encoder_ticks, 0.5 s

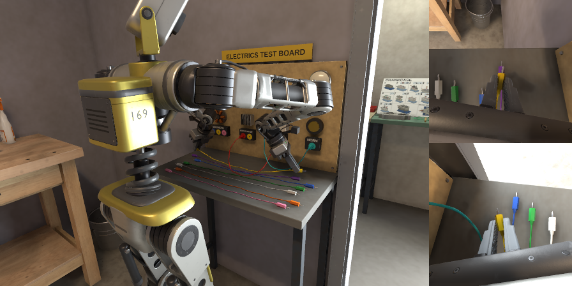R joints 79 30 -109 89 -124 91 -44, 489 -238 57, 20 -53 -82, -93 -38 2, 13. L joints 88 30 -122 89 -114 84 -36, 480 272 57, 13 55 -82, 97 -24 -1, 13. Torso joints 473. Base. Camera -416 -600 461, 73 62 -29, 63 -77 -5
2952,2386,806,3066,632,3079,1550,13,3051,2389,658,3063,750,3004,1636,13,473,0,0,2048

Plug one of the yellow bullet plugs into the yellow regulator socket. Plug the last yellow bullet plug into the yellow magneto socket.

3004,2395,775,3390,624,3167,1592,0,3140,2605,595,3464,579,3038,1579,0,477,0,0,2048
